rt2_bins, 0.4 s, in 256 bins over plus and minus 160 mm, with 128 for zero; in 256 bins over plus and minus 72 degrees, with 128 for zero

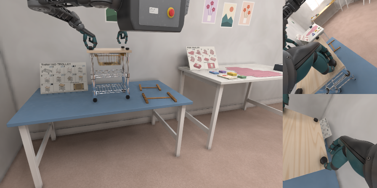R 597 -139 476, 0 -1 -100, 79 61 -1, 41, tips 15 19 124, 24 75 125, 6 75 125, -10 40 66. L 499 178 444, 0 -1 -100, 44 90 -1, 20, tips 14 -29 124, 24 -67 125, 5 -61 125, -10 -43 55. Base. Camera -745 534 529, 78 -52 -34, -54 -84 2

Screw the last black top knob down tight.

0 128 128 128 128 128 128 146 128 128 128 128 128 128 128 128 128 128 128 128 129 128 128 128 128 128 247 128 128 128 128 129 128 128 128 128 128 128 128 128 128 128
